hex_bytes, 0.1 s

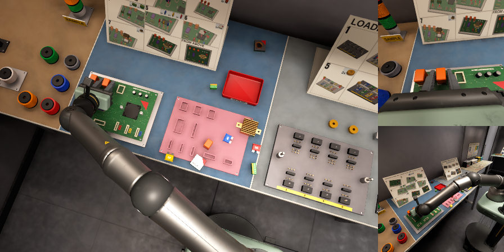R -281 1010 411, 24 62 75, 96 -1 -29, 29. Base. Camera 1048, 0 97 25, 100 0 0

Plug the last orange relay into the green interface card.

8488037C9800800800BC0800800800
